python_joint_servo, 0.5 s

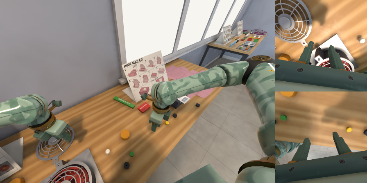R joints 99 52 -109 132 107 -91 65, 349 -200 940, 0 1 -100, 67 -74 -1, 58. L joints 100 50 -108 116 111 -89 -118, 426 218 942, 1 0 -100, -50 -86 0, 39. Torso joints 341. Base. Camera 144 -30 1384, 70 -25 -67, -34 -94 0
right.servo_j([1.730, 0.909, -1.895, 2.302, 1.865, -1.590, 1.141])
right.gripper.move(0.058)
left.servo_j([1.752, 0.869, -1.886, 2.020, 1.944, -1.558, -2.053])
left.gripper.move(0.039)
torso.move(0.341)
base.move(0.000, 0.000, 0.000)

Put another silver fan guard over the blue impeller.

left.servo_j([1.752, 0.869, -1.886, 2.021, 1.943, -1.557, -2.052])
base.move(0.000, 0.000, -0.029)
